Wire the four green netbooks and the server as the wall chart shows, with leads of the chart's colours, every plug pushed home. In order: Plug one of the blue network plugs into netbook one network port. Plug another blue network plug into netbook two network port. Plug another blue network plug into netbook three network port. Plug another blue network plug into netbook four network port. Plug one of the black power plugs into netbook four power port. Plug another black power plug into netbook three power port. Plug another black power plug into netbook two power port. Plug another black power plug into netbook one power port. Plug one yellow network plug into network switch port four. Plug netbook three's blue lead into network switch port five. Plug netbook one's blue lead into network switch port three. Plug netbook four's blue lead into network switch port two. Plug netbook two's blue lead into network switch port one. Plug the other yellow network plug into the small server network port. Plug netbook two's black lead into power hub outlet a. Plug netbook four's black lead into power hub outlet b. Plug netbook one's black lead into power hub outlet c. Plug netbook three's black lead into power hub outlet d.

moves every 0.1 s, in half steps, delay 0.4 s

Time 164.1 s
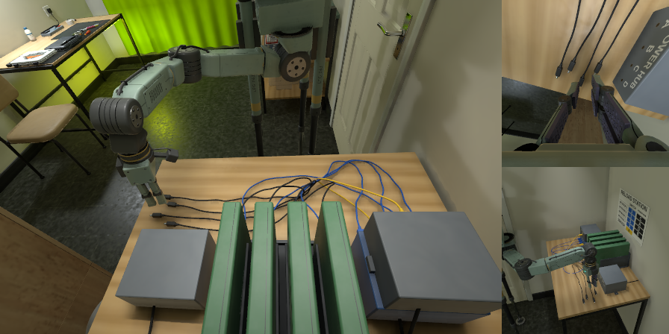C548 R424623338488599497527500404021e442580429

hold
hold
R498512501500508500500
R496524499500516500500
R492540501500524500500
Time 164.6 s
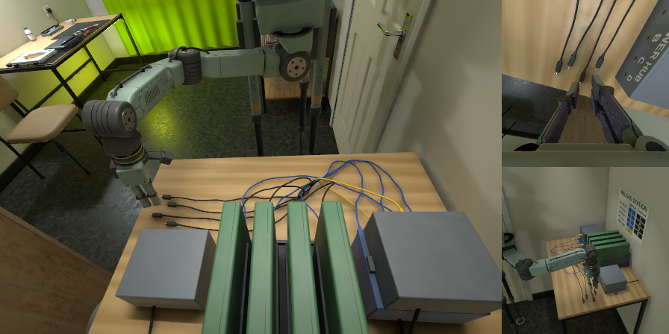C548 R422624338489599497525500403021e442580428

R489548499501528502500
R489556499499528503500e497518497
R492560501498524501500
R492552503500516500500
R496540501500508500500
R500528500
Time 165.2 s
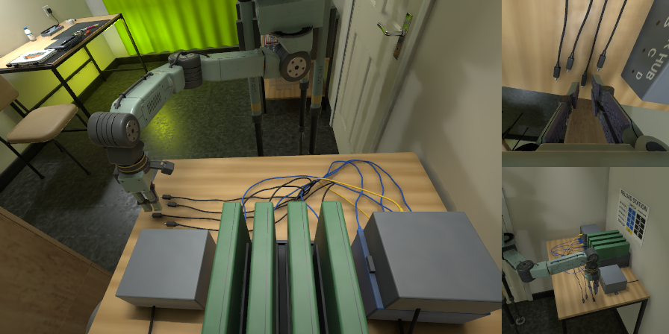C548 R420631338488599499510500400021e442584427

R500520500
R500512500
R500508500
R500504500
hold
